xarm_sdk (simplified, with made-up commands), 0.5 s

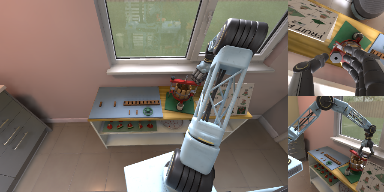R 643 -502 283, -1 0 -100, -6 100 0, 45, tips 0 -35 176, 30 33 178, 0 33 178, -30 33 178. Camera 17 180 918, 66 -19 -72, -28 -96 0
arm.set_servo_cartesian([643.0, -502.3, 282.9, 179.9, -0.3, -176.7])
arm.set_gripper_position(251)
arm.move_thumb(0.0, -35.4, 175.9)
arm.move_index(30.3, 33.1, 178.2)
arm.move_middle(0.0, 32.9, 178.1)
arm.move_ring(-30.3, 32.8, 178.2)

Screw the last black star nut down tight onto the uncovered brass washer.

arm.set_servo_cartesian([642.2, -502.1, 282.6, 179.9, -0.4, -178.5])
arm.set_gripper_position(187)
arm.move_thumb(0.0, -29.2, 175.9)
arm.move_index(30.3, 26.8, 178.2)
arm.move_middle(0.0, 26.5, 178.1)
arm.move_ring(-30.3, 26.5, 178.2)
